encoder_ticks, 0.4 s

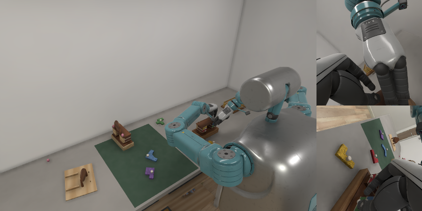R joints 91 71 -92 121 95 -41 -55, 471 -220 84, 39 0 -92, 0 100 0, 5, tips 15 33 124, 15 62 125, 7 43 74. L joints 87 -2 -86 71 85 -31 -12, 509 -224 114, 7 -37 -93, -19 91 -38, 1, tips 15 -35 124, 16 -59 126, 6 -43 74. Torso joints 236. Base. Camera -161 697 844, 69 -51 -51, -59 -81 1
3089,2861,998,3420,3129,1586,1425,5,15,33,124,15,62,125,7,43,74,3036,2029,1075,2859,3020,1693,1915,1,15,-35,124,16,-59,126,6,-43,74,236,0,0,2048

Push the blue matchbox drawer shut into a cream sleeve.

3090,2848,999,3399,3141,1584,1412,5,15,32,125,15,61,125,7,44,73,3027,2025,1071,2849,3019,1693,1907,1,16,-35,125,15,-59,125,6,-43,74,236,0,0,2048
